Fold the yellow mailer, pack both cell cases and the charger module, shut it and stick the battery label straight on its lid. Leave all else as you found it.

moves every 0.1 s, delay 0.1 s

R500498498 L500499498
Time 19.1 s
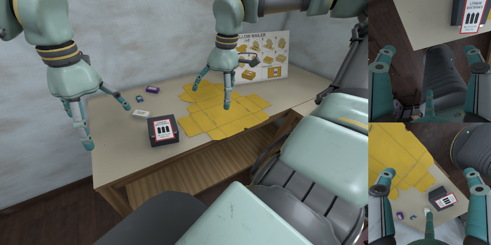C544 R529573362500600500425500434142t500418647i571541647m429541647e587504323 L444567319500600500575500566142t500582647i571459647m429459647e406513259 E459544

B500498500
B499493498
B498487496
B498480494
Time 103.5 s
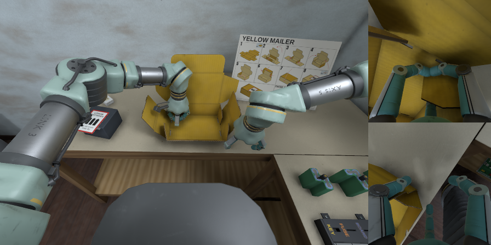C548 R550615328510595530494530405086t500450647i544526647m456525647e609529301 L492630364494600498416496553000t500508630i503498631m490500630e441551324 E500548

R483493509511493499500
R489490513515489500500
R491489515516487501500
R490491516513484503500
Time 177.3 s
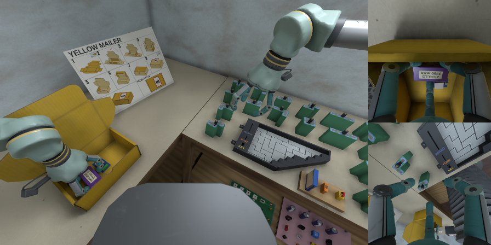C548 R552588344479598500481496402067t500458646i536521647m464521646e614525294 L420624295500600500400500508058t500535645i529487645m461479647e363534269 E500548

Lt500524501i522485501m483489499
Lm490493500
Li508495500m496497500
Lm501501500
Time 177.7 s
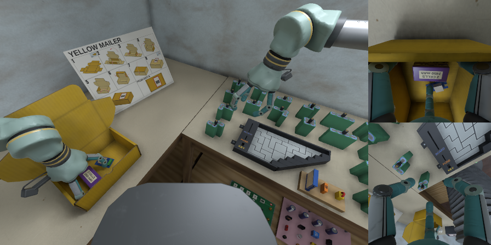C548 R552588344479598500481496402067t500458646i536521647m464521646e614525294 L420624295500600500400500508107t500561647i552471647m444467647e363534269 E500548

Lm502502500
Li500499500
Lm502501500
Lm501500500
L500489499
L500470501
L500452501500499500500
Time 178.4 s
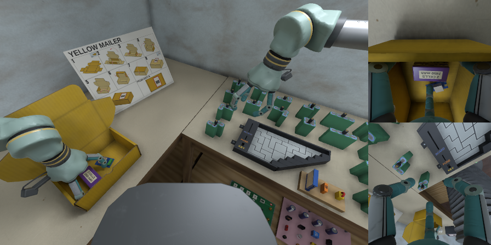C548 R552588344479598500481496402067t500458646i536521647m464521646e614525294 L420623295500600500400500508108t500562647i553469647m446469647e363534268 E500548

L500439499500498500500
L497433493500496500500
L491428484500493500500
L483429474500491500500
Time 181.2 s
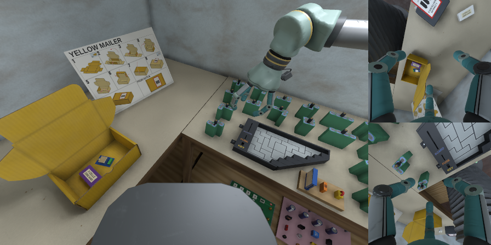C548 R552587344479598501481497402067t500458646i536521647m464521646e614525295 L382546260501600500406501466108t500562647i553469647m446469647e368518199 E500548

L427516531500487502500
L440534502500487502500
L454549474500487501500
L465560455501488501500
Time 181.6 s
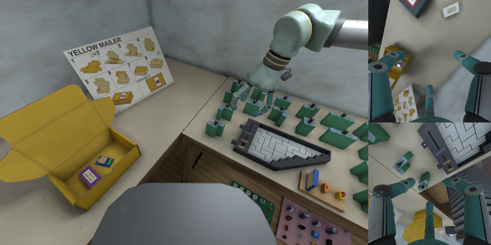C548 R552588344480598500481496402067t500458646i536521647m464521646e614525294 L358550270501600499412500453108t500562647i553469647m446469647e367515204 E500548

L471564449501489501500
L473565448500489501500
L473566448499489500500e511539461
L473566447499489500500e513538464
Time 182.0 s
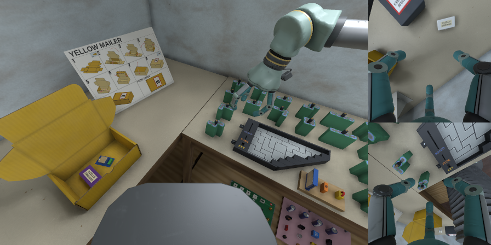C548 R552587344479598500481497402067t500458646i536521647m464521646e614525295 L348568257500600501418501443108t500562647i553469647m446469647e368528190 E500548

L472565447499489500500e515537466
L472565446500489501500e515535471
L475560450500489501500e514531476
L483541464e509524485
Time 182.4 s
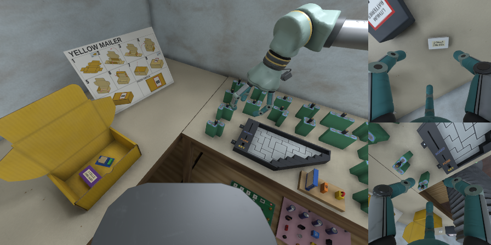C548 R552587344479598500481496402067t500458646i536521647m464521646e614525295 L337593238500600500427500431108t500562647i553469647m446469647e373541178 E500548

L492520481e504511494
Le501504498
hold
hold
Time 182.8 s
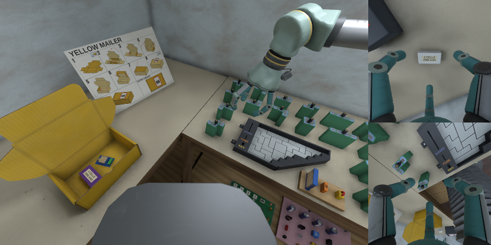C548 R552587344480598500481496402067t500458646i536521647m464521646e614525295 L332604229500600500432500427108t500562647i553469647m446469647e376546174 E500548

L501499499
hold
hold
hold
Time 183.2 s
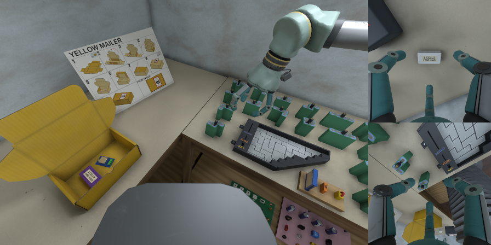C548 R552588344480598500481496402067t500458646i536521647m464521646e614525295 L332604229500600500432500427108t500562647i553469647m446469647e376547174 E500548

L500499500
hold
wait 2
L501501500
L502516502t500495500i496502500m504502500
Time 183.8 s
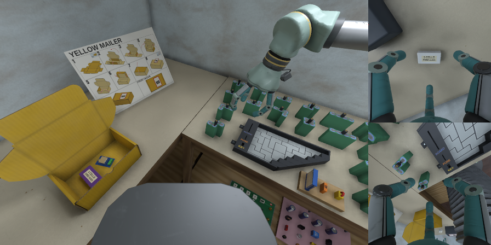C548 R552588344480598500481496402067t500458646i536521647m464521646e614525295 L332604229500600500432500427108t500562647i553469647m446469647e376547174 E500548

L502533503
L502544503i496502500m504502500
L501545502t500498500i496502500m504503500e497529504
L501539501500500500500i496502500m504503500
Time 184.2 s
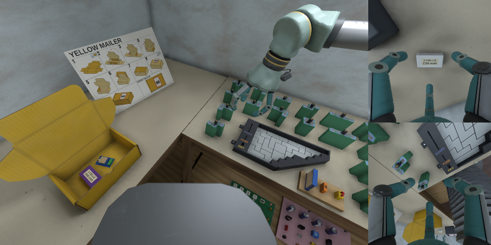C548 R552588344479598500481496402067t500458646i536521647m464521646e614525295 L332613230500600500432500427100t500557647i550471647m449471647e375552174 E500548

L501530500t500503500i496502500m504503500
L501518499i496503500m504502500
L501508499i496503500m505502500
Li496503500m505502500
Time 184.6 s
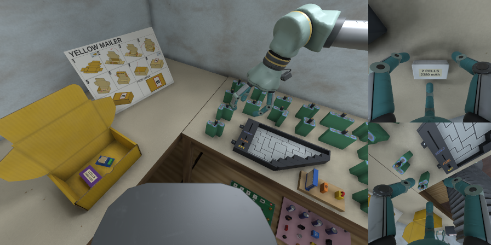C548 R552587344480598500481496402067t500458646i536521647m464521646e614525295 L332624231500600500432500427095t500558647i547473647m453473647e375559175 E500548

Lt500501500i496502500m504502500
Li496502500m504503500
Li496502500m504503500
Li496502500m504503500
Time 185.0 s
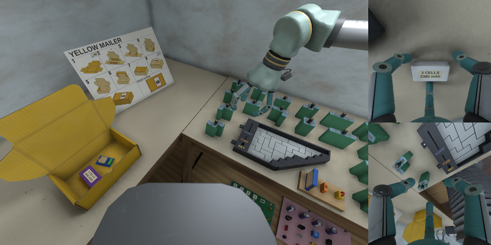C548 R552587344479598500481496402067t500458646i536521647m464521646e614525295 L332625231500600500432500427088t500560647i542476647m458476647e375559175 E500548

Li496502500m504502500
Li496502500m504502500
Li496503500m504502500
Li496503500m504502500
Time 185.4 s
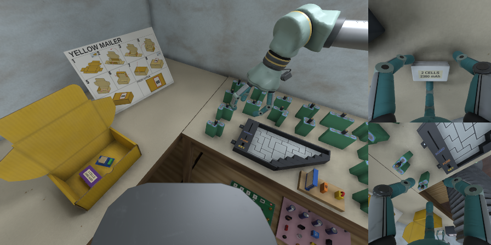C548 R552587344480598500481496402067t500458646i536521647m464521646e614525295 L332625231500600500432500427082t500560647i537478647m463479647e375559175 E500548

Li495503500m504502500
Li495502500m504503500
Li495502500m504503500
Li495502500m504503500
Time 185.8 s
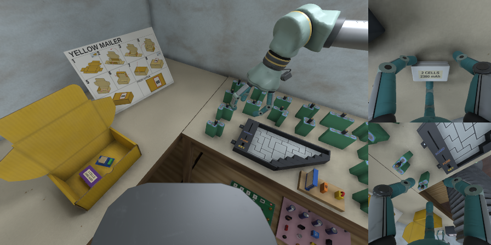C548 R552588344480598500481496402067t500458646i536521647m464521646e614525295 L332625231500600500432500427076t500560647i533481647m466480647e375559175 E500548

Lt500494500i497501499m503501499
Lt500490500i493504498m507503498
Lt500486500i488506496m512506496
Lt500488499i487507495m514507495
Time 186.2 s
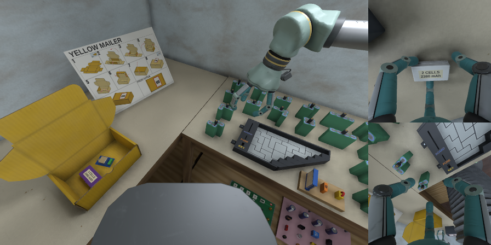C548 R552588344480598500481496402067t500458646i536521647m464521646e614525295 L332625231500600500432500427068t500556647i530483646m469483646e375559175 E500548

Lt500488498i485507495m515508495
Lt500491499i485507496m515506496
Li485506496m515505496
Li486505496m516505496
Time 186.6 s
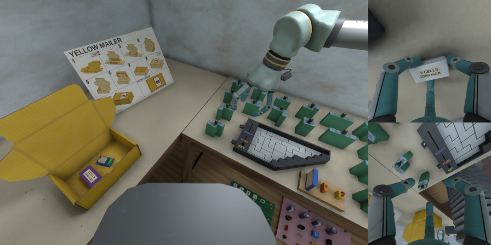C548 R552587344480598500481496402067t500458646i536521647m464521646e614525295 L332625231500600500432500427055t500546646i526487645m472487645e375559175 E500548

Lt500494499i486504496
Li486503496m517506495
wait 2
Lt500497500i493502498m508503498
Lt500501500i499500500m500499500
Lt500502500i501499500m499499500
Lt500503500i502499500m498498500
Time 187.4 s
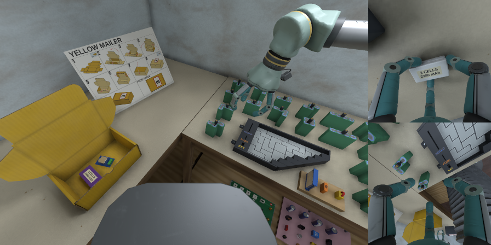C548 R552588344480598500481496402067t500458646i536521647m464521646e614525295 L332625231500600500432500427054t500545646i526488646m472486646e375559175 E500548

Lt500504500i503498500m497498500
Lt500508500i511493500m490493500
Lt500510500i517488500m485490500
Lt500506500
Lt500500501m492494500
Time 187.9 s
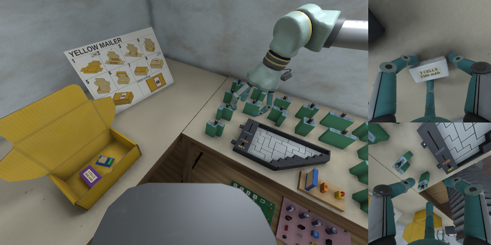C548 R552588344480598500481496402067t500458646i536521647m464521646e614525295 L332625231500600500432500427075t500554646i536482646m463480647e375559175 E500548

Lt500496500
Li501498500
hold
L502499499500498500500
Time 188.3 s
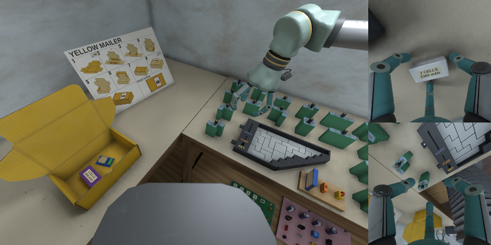C548 R552588344480598500481496402067t500458646i536521647m464521646e614525295 L332625231500600500432500427088t500553646i545475646m455474647e375559175 E500548

L502499499500494500500
L503499498500490500500
L503498498500486500500
L504498497500484500500
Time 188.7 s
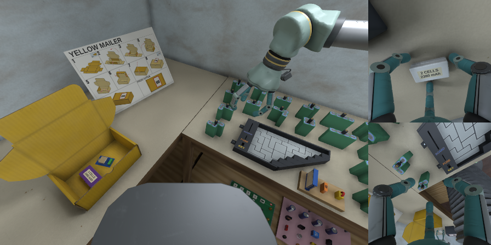C548 R552588344480598500481496402067t500458646i536521647m464521646e614525295 L333625230500600500437500422088t500552646i544474646m455474647e375560175 E500548

L504498498500482500500
L504498498500484500500
hold
hold
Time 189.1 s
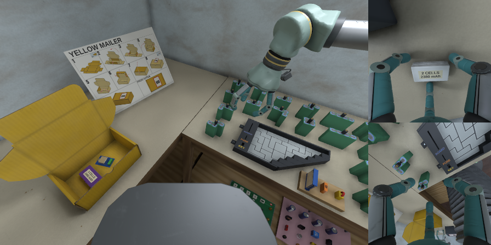C548 R552587344480598500481496402067t500458646i536521647m464521646e614525295 L334625230500600500453500412088t500552646i544474646m455474647e376561174 E500548

L501499499
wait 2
Lt500495500i495503500m504502500
L500498498
Lt500495500m504502500
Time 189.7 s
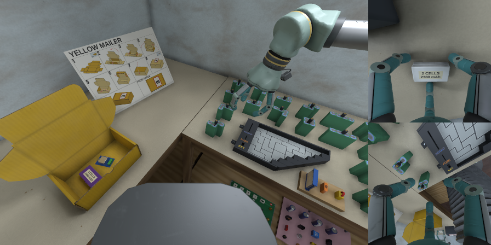C548 R552588344480598500481496402067t500458646i536521647m464521646e614525295 L334625230500600500455500411084t500550646i543475646m456475647e376561174 E500548

Lt500495500i496503500m504502500
Lt500495500i496503500m504502500
Lt500495500i496503500m504502500
Lt500495500i496502500m504502500
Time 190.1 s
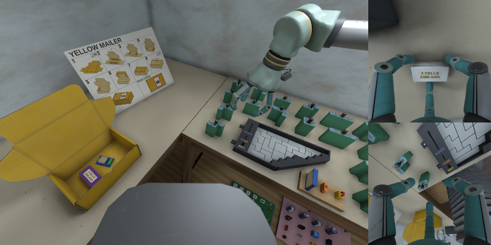C548 R552588344480598500481496402067t500458646i536521647m464521646e614525295 L333625230500600500455500411073t500544646i538478646m461477647e376561174 E500548

Lt500495500i496502500m504502500
Lt500495500i496502500m504503500
Lt500495500i496502500m504503500
Lt500495500i496502500m505503500
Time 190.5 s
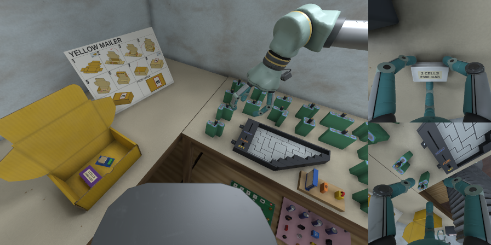C548 R552588344480598500481496402067t500458646i536521647m464521646e614525295 L333625229500600500455500411064t500539646i534480646m464479647e376561174 E500548

Lt500495500i496502500m505502500
Lt500495500i496502500m501500500
Lt500499500i496502500
Lt500501500i496502500
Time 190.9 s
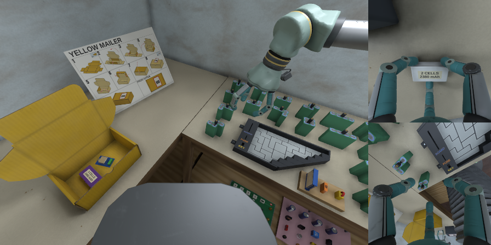C548 R552588344480598500481496402067t500458646i536521647m464521646e614525295 L333625230500600500455500411055t500534647i530483646m467480647e376561174 E500548

Li496502500
Li496502500
Li495502500
Li495502500
Lt500498499i497501499m503502499
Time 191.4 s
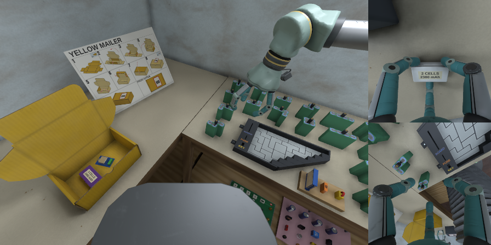C548 R552588344480598500481496402067t500458646i536521647m464521646e614525295 L333625230500600500455500411054t500535647i527485647m466480647e376561174 E500548

Lt500493498i493504497m509505497
Lt500489497i488506495m515508496
Lt500489497i486507494m516509495
Lm516509495
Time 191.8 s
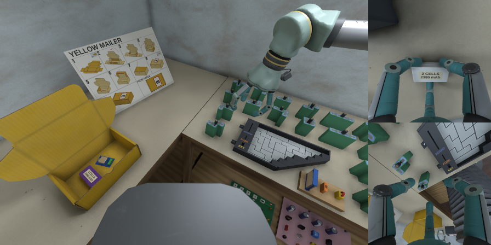C548 R552587344480598500481496402067t500458646i536521647m464521646e614525295 L334625229500600500455500411047t500530645i524489645m467481646e376561174 E500548

Lt500492498i489502497m517510495
Li490500497m516509495
Lt500494498
Li489499497m516510495
L501496500i489498497
